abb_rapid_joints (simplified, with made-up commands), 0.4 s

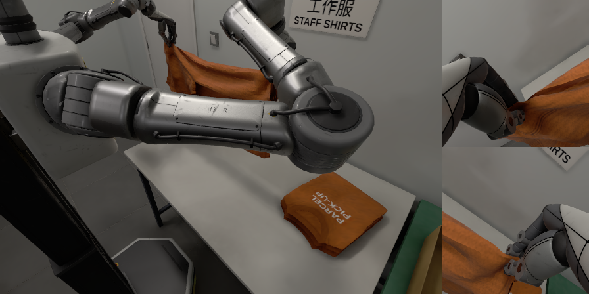R joints 57 75 -32 132 69 -92 65, 580 -291 543, 0 1 -100, 100 -1 0, 0, tips 17 41 134, 26 53 135, 6 53 135, -11 51 132. L joints 60 75 -35 132 69 -92 66, 584 281 542, 0 0 -100, -100 0 0, 0, tips 18 -48 131, 18 -65 136, 6 -62 136, -12 -57 131. Torso joints 910. Base. Camera 4 -648 792, 54 56 -63, 71 -70 -2
T_ROB_R: MoveAbsJ [57.1,75.0,-31.6,132.3,68.9,-92.3,65.1], v10, fine, tool0;
T_ROB_R: g_MoveTo 0.0;
T_ROB_R: Set_thumb [16.9,40.7,134.4];
T_ROB_R: Set_index [26.2,53.1,135.4];
T_ROB_R: Set_middle [5.7,53.2,135.5];
T_ROB_R: Set_ring [-11.5,51.3,131.8];
T_ROB_L: MoveAbsJ [60.1,74.6,-35.2,131.8,69.0,-91.6,65.8], v10, fine, tool0;
T_ROB_L: g_MoveTo 0.0;
T_ROB_L: Set_thumb [18.4,-48.1,130.8];
T_ROB_L: Set_index [18.4,-64.6,135.8];
T_ROB_L: Set_middle [6.5,-62.2,135.6];
T_ROB_L: Set_ring [-11.7,-57.5,131.3];
Set_torso [909.8];
Set_base [0.0,0.0,0.0];

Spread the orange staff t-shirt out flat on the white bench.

T_ROB_R: MoveAbsJ [56.6,75.1,-32.0,132.6,68.3,-91.7,65.4], v50, fine, tool0;
T_ROB_R: Set_thumb [22.9,81.7,112.5];
T_ROB_R: Set_index [18.1,30.4,123.2];
T_ROB_R: Set_middle [5.3,40.0,128.1];
T_ROB_R: Set_ring [-11.5,52.0,131.7];
T_ROB_L: MoveAbsJ [59.7,74.7,-35.8,132.1,68.4,-91.1,66.1], v50, fine, tool0;
T_ROB_L: Set_thumb [21.5,-76.1,115.3];
T_ROB_L: Set_index [21.5,-39.1,124.9];
T_ROB_L: Set_middle [6.2,-50.3,129.8];
T_ROB_L: Set_ring [-11.6,-56.5,130.9];
Set_torso [931.2];
